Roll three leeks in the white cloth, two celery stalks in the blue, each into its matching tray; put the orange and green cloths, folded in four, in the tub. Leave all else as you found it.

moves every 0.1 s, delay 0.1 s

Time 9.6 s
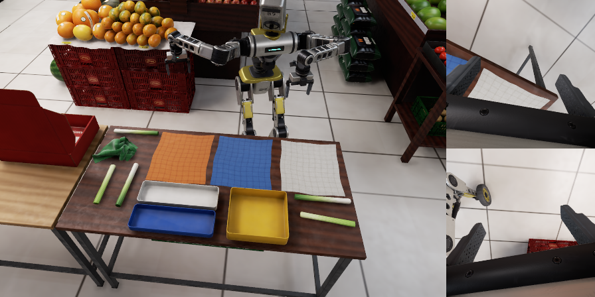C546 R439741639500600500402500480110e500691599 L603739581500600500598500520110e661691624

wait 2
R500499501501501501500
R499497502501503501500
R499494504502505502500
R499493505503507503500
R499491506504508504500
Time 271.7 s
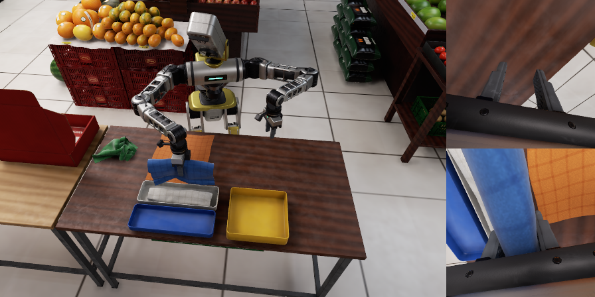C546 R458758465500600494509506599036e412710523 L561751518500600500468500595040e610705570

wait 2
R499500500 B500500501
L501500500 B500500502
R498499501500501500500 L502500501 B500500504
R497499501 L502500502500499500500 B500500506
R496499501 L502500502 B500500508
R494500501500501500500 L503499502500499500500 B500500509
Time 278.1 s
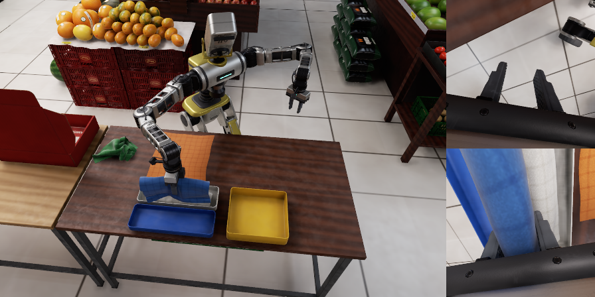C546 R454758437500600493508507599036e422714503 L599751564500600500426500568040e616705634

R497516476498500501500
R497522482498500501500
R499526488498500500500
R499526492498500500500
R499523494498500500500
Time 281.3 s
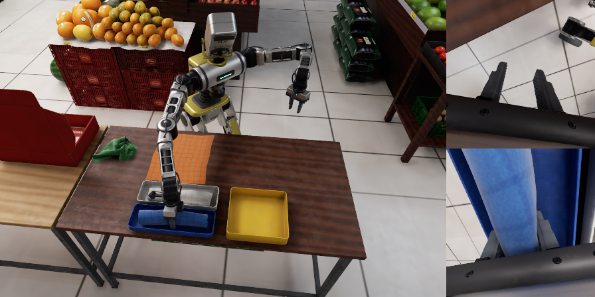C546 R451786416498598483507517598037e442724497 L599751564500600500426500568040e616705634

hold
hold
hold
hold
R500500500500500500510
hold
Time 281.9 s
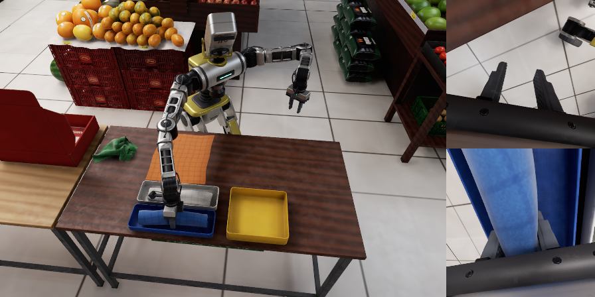C546 R451786416498598483507517598039e442724497 L599751564500600500426500568040e616705634

hold
R500499500500500500495
hold
R500500500
hold
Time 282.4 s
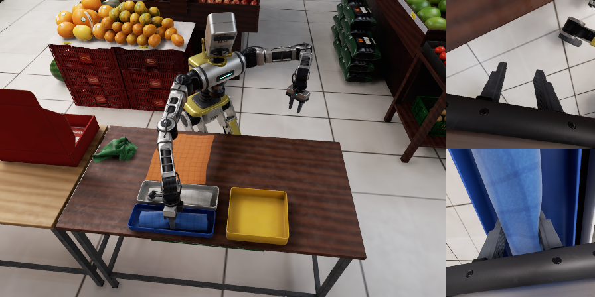C546 R451785416498598483507518598042e442724497 L599751564500600500426500568040e616705634

hold
R500500500500500500504
hold
hold
hold
R500500500500500500504
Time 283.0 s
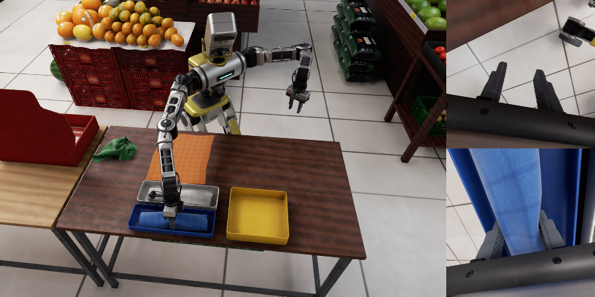C546 R451786416498598483507518598046e442724497 L599751564500600500426500568040e616705634

hold
R500500500500500500504
hold
R500500500500500500504
hold
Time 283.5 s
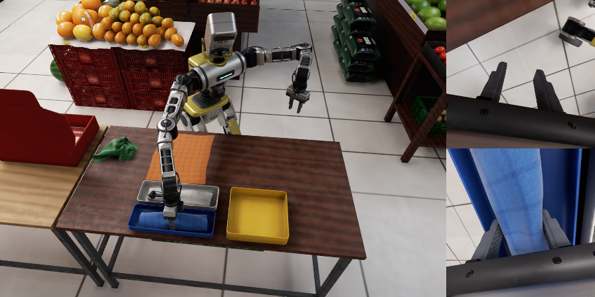C546 R451786416498598483507518598058e442724497 L599751564500600500426500568040e616705634

R500500500500500500504
hold
hold
hold
R500492501
R500483502
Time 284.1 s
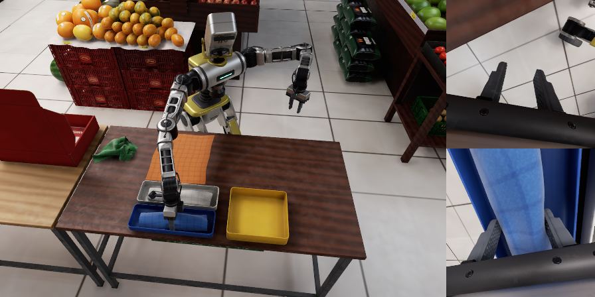C546 R452785416498598483507517598062e441723497 L599751564500600500426500568040e616705634

R500476504500500500503
R500472505
R500469507
R500469508
R500472512502501499500
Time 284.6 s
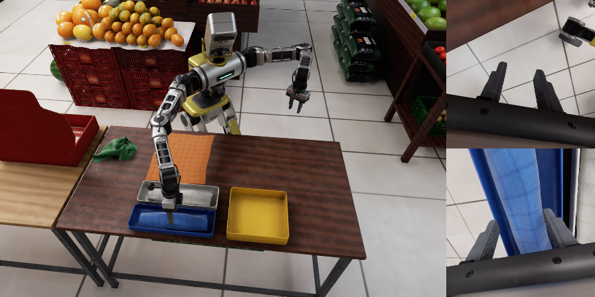C546 R452771419498598482507518598065e433717499 L599751564500600500426500568040e616705634

R499475516504501499500
R497479519504501499500
R497484519504501499500
R497490516
R498494512502500500500
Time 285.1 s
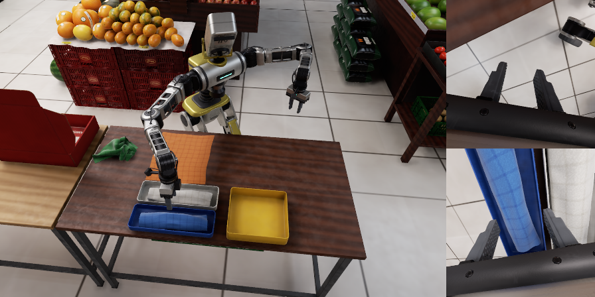C546 R451759428499599488509512599065e424714502 L599751565500600500426500568040e616705634

R499496507
hold
hold
hold
hold
R506501509501498500497 L491501494500501500500
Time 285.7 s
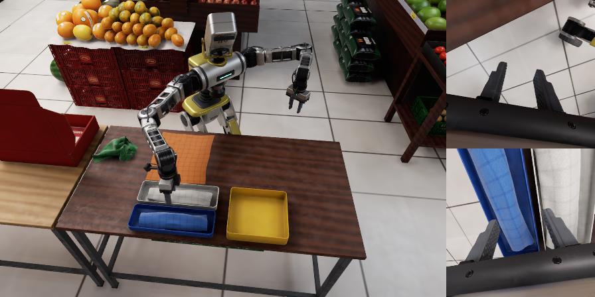C546 R450758430499599489509511599065e423713502 L599751564500600500426500568040e616705634

R513501520501495500493 L481502487500503500500
R519501529501492500500 L473503481500504500500
R522500535502490500497 L468504478500505500500
R524501538502490500500e487498508 L466505477500505500500
R524501538503490500496 L466505476500505500500
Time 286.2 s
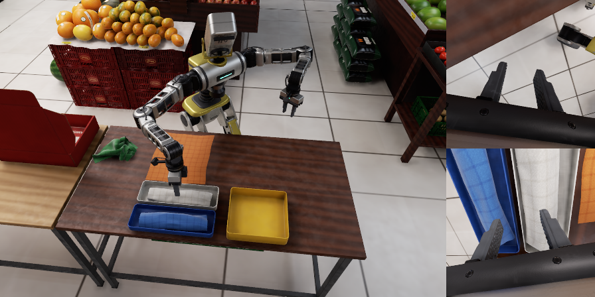C546 R458758442500600491498509600055e417714506 L588753557500600501430500572040e614705623

R524500538503489500500 L466505476499505500500
R524501538502489500497 L465504476499505500497
R524501538502490500500 L465504477500505500500
R524501538503490500496 L466504477500505500500
R525501538503489501500 L466504476499505501500e480498468
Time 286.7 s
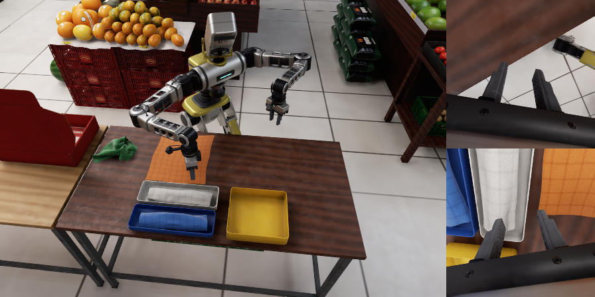C546 R471758463501600494478506597048e412714508 L569755544500600500438500578037e607705604

R525500538502489501496 L466504476499505501500e478497469
R524500538502490500500 L466504477500505500500
R523501537502490500500 L466505477500505500500
R522501534503491500500 L469504479499505500500
R519500529502492500496e510496495 L474503482499504500500
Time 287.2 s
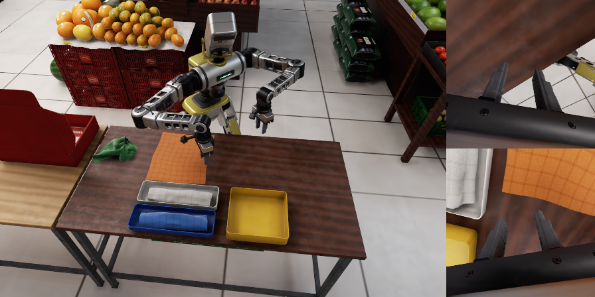C546 R484759484500600498459502591040e416714506 L550758531500600501445499584037e595704587

R515500523501494500500 L479502485499503500500
R510500516501496500500 L485502489
R505500509 L492501494500501500500
R502500503501499500500
hold
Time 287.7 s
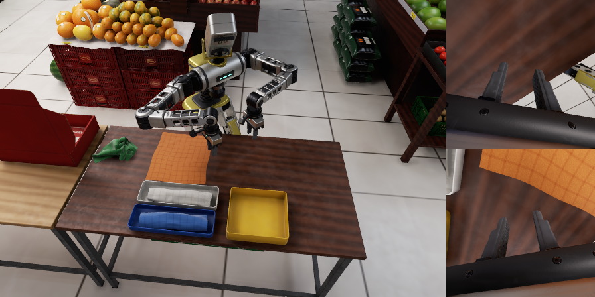C546 R491759495500600500450500587036e420713504 L540759524500600500450500586037e586705579

hold
hold
hold
B500500497
B500500488
B500500475
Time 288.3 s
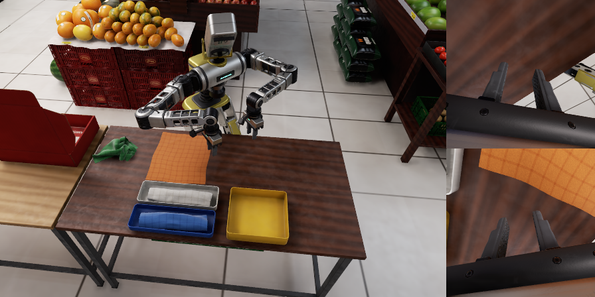C546 R490759495500600500451500587036e420713504 L539759523500600500450500587037e586705578

R499500500 B500500461
L499500500 B500500450
R499500500 B500500441
R499500500 B500500434
L499499500 B500500428
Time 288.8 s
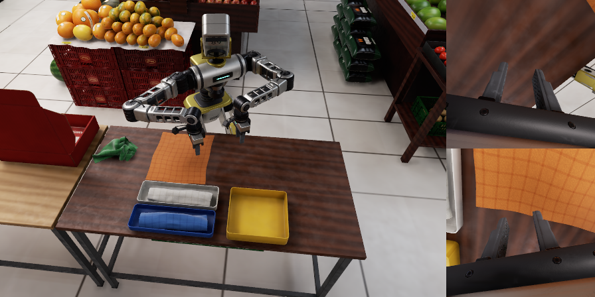C546 R469759497500600500467500594036e403713517 L522759516500600500467500594037e579705564

R499500500 B500500426
B500500426
B500500429
B500500434
B500500441
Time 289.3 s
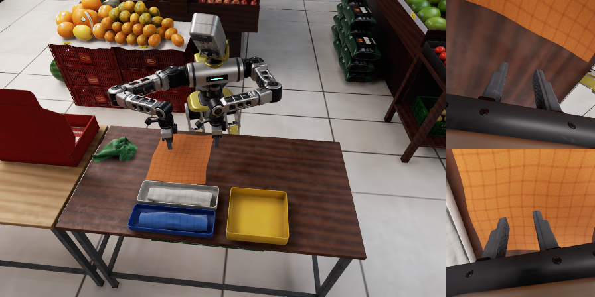C546 R437759508500600500494500600036e379713545 L493759511500600500494500600037e561705541

B500500451
R501500500 B500500462
L501501499 B500500475
R501500499 B500500488
R501500499 L502500500
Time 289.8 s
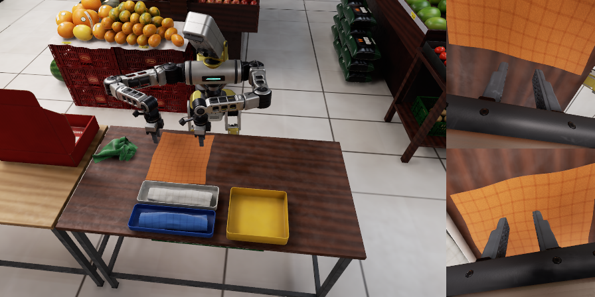C546 R422759517500600500509500600036e369713565 L478759512500600500509500600037e548705530

hold
hold
hold
R500509500 L500509500
R499519501 L499519501
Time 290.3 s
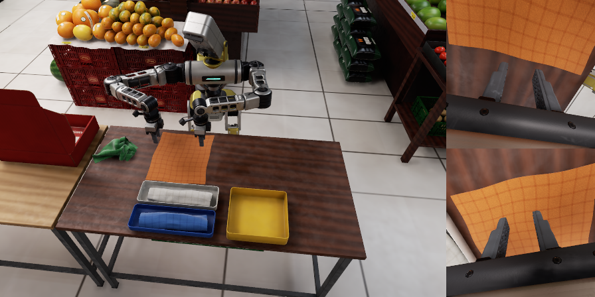C546 R422759517500600500509500600036e369713565 L478759512500600500509500600037e548705530

R498528502 L499528501
R498533502 L498533502
R498535501 L498535502
R498534501 L498534501
R499531502 L499531501
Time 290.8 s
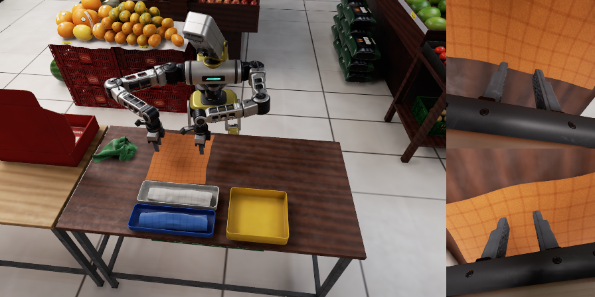C546 R421778518500600500509500600036e368719566 L478778513500600500509500600037e547715529

R499527502 L499527502
R499521501 L499521501
R499515501 L499515500
R500508500 L500508500
R500502500
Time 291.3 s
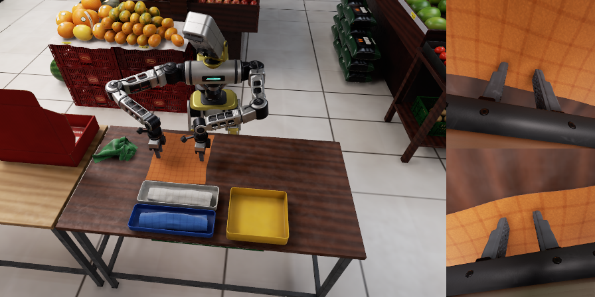C546 R421788518500600500509500600036e369722566 L477788513500600500509500600037e546720529

L500500500
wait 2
R500501500 L500501500
R500502500 L500502500
R500502500
R500502500500500500494 L500501500500500500493
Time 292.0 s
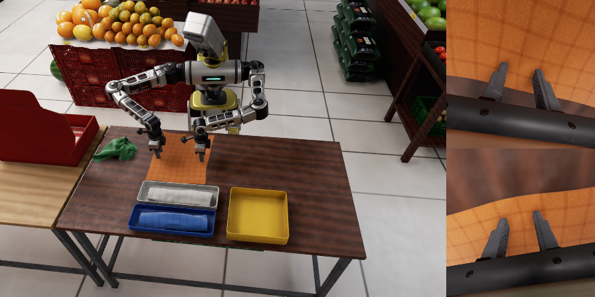C546 R421788518500600500509500600036e369722567 L477788513500600500509500600037e546721529

R500503500 L500502500
hold
L500503500
R500502500500500500494 L500503500500500500494
hold
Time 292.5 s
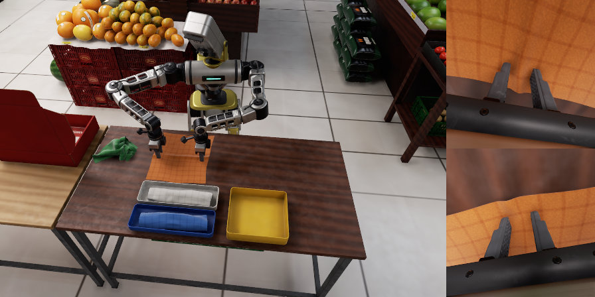C546 R421788518500600500509500600024e369722566 L477788513500600500509500600024e546721529

R500503500500500500494 L500503500500500500494
hold
R500503500501500500493 L500503500500500500493
hold
R499502500500500500496 L500503500500500500496
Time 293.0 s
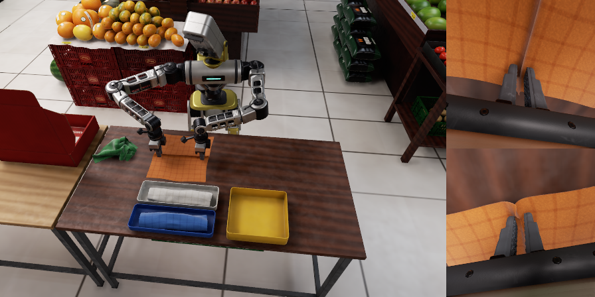C546 R421788518500600500509500600012e369722566 L477788513500600500509500600012e546721529

hold
R500503500500500500495 L500503500501500500495
hold
L500503500500500500500
hold
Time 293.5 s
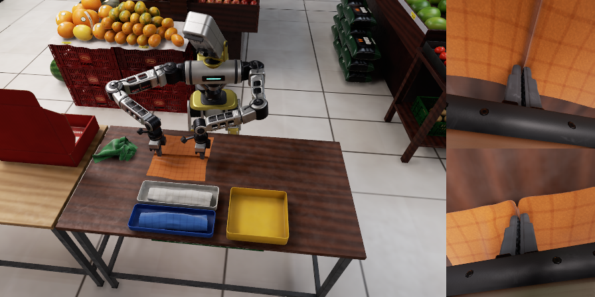C546 R421788518500600500509500600002e369722566 L477788513500600500509500600002e546721529

hold
hold
R499494500 L500495500
R499485500 L500485500
R499475500 L501475500
R500470501 L501470500
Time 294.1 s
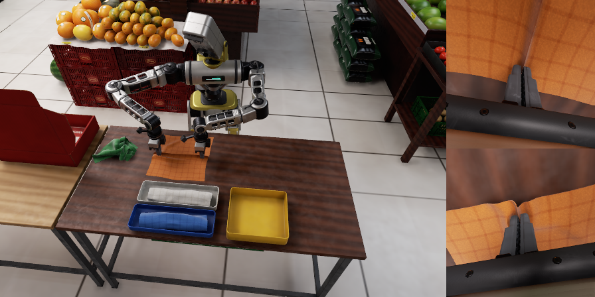C546 R421785518500600500509500600002e368721567 L477785513500600500509500600002e546719529

R500468500 L501468500
R499468500 L501468500
R499468500 L501467499
R499468499 L501467499501500500500
R500468499 L501468499
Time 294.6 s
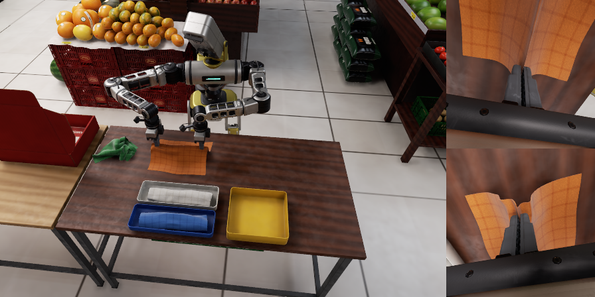C546 R421768518500600500509500600002e368717567 L477768513500600500509500600002e548710529

R500468499 L501469499
R500468499 L501468500
R502468499 L503468499
R505470497e506488490 L506470496
R509473494e509487486 L510473494
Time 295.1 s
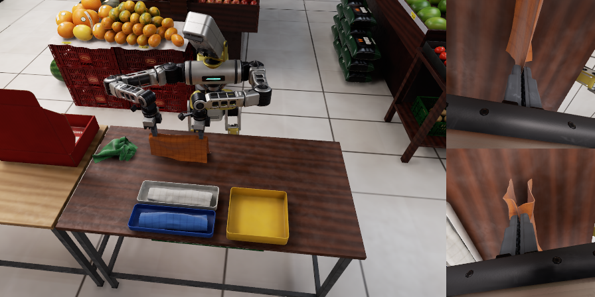C546 R422748518500600500509500600002e370711564 L478748512499600501509500600002e548700531

R516481489e513490480 L517480489
R522488484e517493475 L523488484
R525492482e519491475 L526493482
R527494482500500500500 L527495482
R527496483e520489479 L527495482
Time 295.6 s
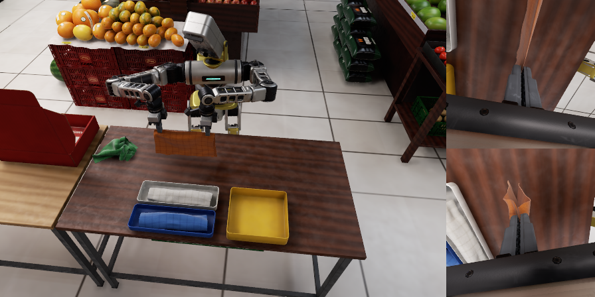C546 R431740511500600500509500600002e377707554 L488740506499600501509499600002e554698532

R527497482e521487481 L528496482
R527498482e522490481 L528498483
R527499482 L528499483
R527501483 L528500483
R527502483 L528500483
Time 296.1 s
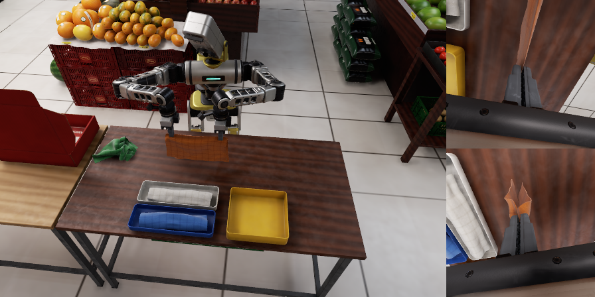C546 R446738502500600501509499600002e389701542 L503738496499600501509499600002e563698533

R527502483 L528500483
R528501483 L528500483
R528502483 L528501484
R528502483 L528501484
R528502483 L529501484
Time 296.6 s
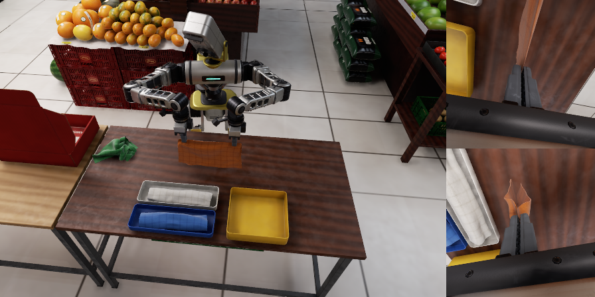C546 R463738492500600501509499600002e408700532 L519739486499600501509499600002e571700535

R527503484 L528502485
R525503486 L526502486
R521503488 L522502488
R516503490 L517502491
R512503493 L513501493
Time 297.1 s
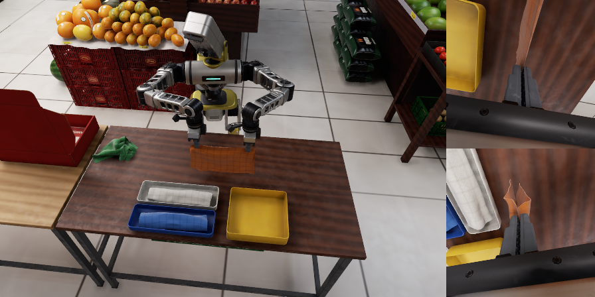C546 R477739484500600501509499600002e422700528 L533740479499600501509499600002e574701536

R506502496 L507500496
L502500499
hold
hold
hold
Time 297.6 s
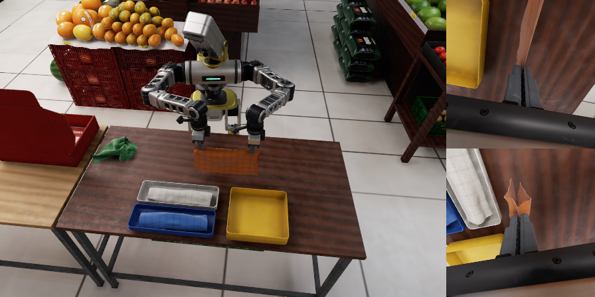C546 R479739483500600500509500600002e424700527 L536740478500600501509499600002e574701536

hold
hold
hold
hold
hold
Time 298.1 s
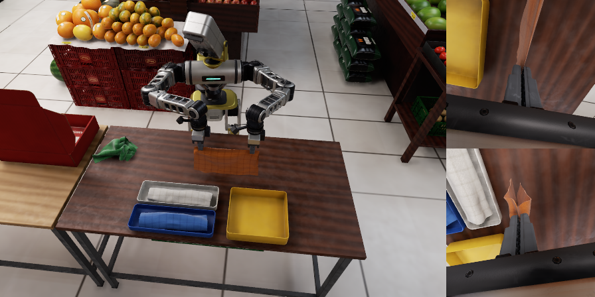C546 R479740483500600500509500600002e424700527 L536740478500600501509499600002e574701536

R499504495 L500504496
R499510491 L500509493
R500516491 L500515492499500499500
R500520494498500501500 L500519494498500499500
R500521502496499501500 L500520502496500500500
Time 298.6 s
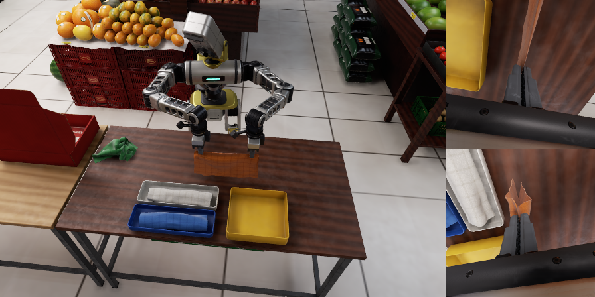C546 R479746480500600499509501600002e425703526 L535746475500600499509500600002e573703535

R500519510494500501500 L501519510494500501500
R501516515493500501500 L502517515493500501500
R501516517493500500500 L502516517493500500500
R501515518494500500500 L502515518494500500500
R501513518494500501500 L502514518494500501500
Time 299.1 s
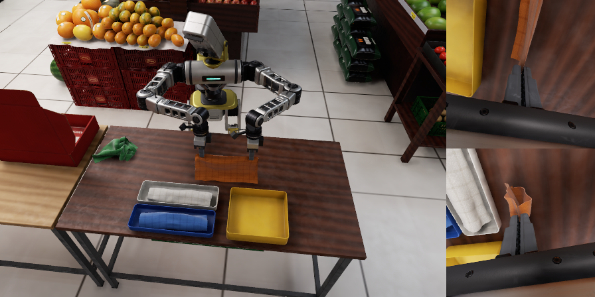C546 R480755487499599487509513599002e416706528 L536755482500599487509513599002e586708541

R502513518494500501500 L503513518494500501500
R502514518494500501500 L503513518494500501500
R501514518494500501500e494500502 L502514518494500501500
R501514518494500501500 L502515518494500500500
R501515517494500500500 L502515517494500500500e515503513
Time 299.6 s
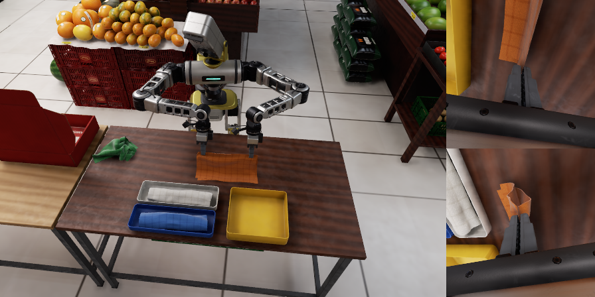C546 R480762496498597476508524597002e413707529 L537762491498597476509524597002e595712547

R501516517495500500500 L502515516494500500500
R501515517495500501500 L502515516494500500500
R501515516494500501500 L502516517494500501500
R501515516494500501500 L502515517494500501500
R501516517494500501500 L502516516494500500500
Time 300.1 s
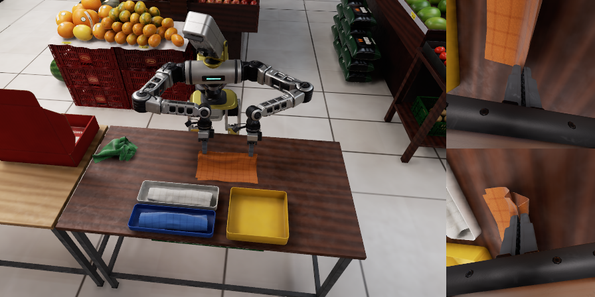C546 R481771505497594465508535593002e411710529 L538771501497594465509535593002e602715554

R501516517493500501500 L502516516494500500500
R501515516493500501500 L503516517494500500500
R501515516494500501500 L503515516493500501500
R501515517494500501500 L502515516493500501500
R501514518493501501500 L502515517494500500500
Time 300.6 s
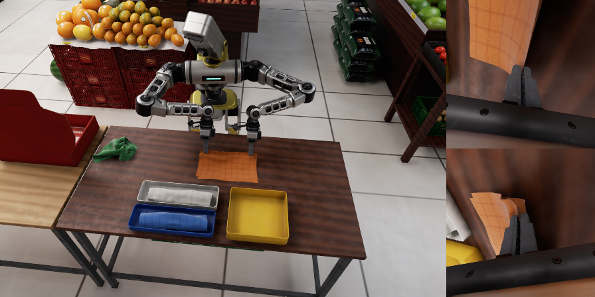C546 R482780515496588453507547588002e415715527 L539780511496588452508548587002e608721562

R501514518493501501500 L502513517494500500500
R501511516494500501500 L502511517494500500500
R501509515496500501500 L502508515495500500500
R501507512497500501500 L502506512496500500500
R500505508497500501500 L502505508497499500500
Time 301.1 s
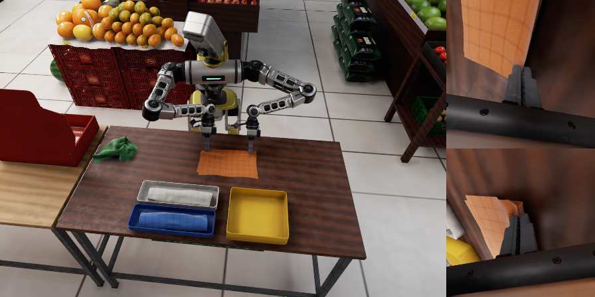C546 R483785523495583445507555583002e421720526 L539785518495583444508556583002e610725566

R500502505 L501503505
L500501501500500500500
hold
hold
hold
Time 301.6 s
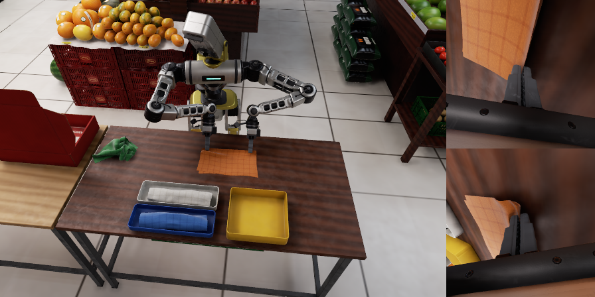C546 R483786525495582443507557582002e424721526 L540786520495582443508557582002e611727568

R499498500501500500515 L500498501500500500515
R500496501502501500519 L500495502502500500520
R501492503507501499500 L500491503507500499500
R501488505512500499500 L501487504512500499500
R501485506513500498500 L500485506513500499500
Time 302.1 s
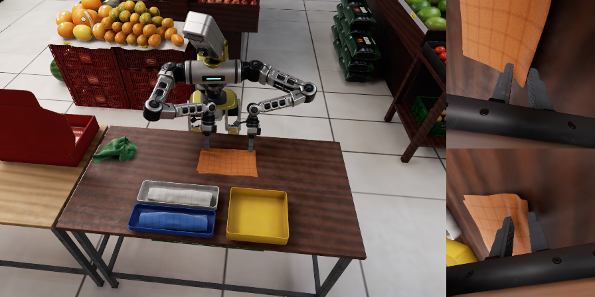C546 R483783526495588452508548587021e421719526 L540783521496587451508549587022e611723567

R501485508512500498503 L500485508512500499500e498485494
R501486507509500499500e492488502 L500487507509500499500e498486495
R501489506507500500500e497490501 L500489506507500499500e500493498
R500494503 L501494503e498496498
R500499501501500500500 L500499501
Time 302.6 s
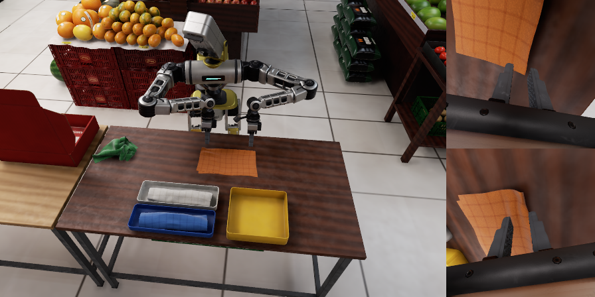C546 R483776530497594466509534594024e417715527 L540776525497594465509535593022e610718565

hold
hold
R489494501501501500500 L499494498502501503503
R476488502503502499500 L498487496504501505506
R466483503504503498500 L497482494505501507500
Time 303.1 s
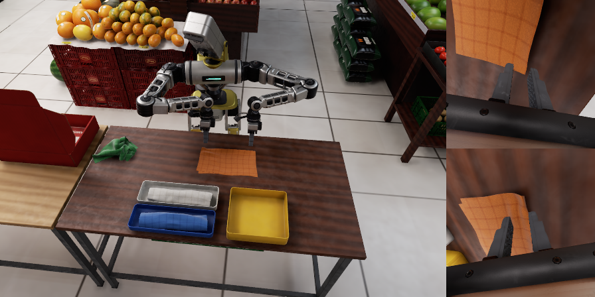C546 R480775530497594467510533594024e415714527 L540774524494594467508533594029e610717565

R459480504504504499503 L495479493507502509503
R456480505504504499500 L494478492507502510500
R455481505505504499500 L493478492507502510504
R453483505506504499500 L492478492508503510500
R453485504505504499500 L491479492508503510503
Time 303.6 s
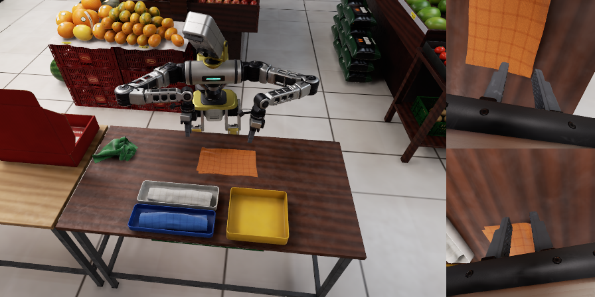C546 R454763533498597477518523596027e383710546 L536762520475595482507520598035e611714567

R453489504505505499500e459499550 L490480492507502510500
R452491505505505499503 L490480493507502510503
R451494505505504499500 L489481493507502511500
R451497505505504499500 L489482492506502512504
R452500505505505500500 L488483492505502514500
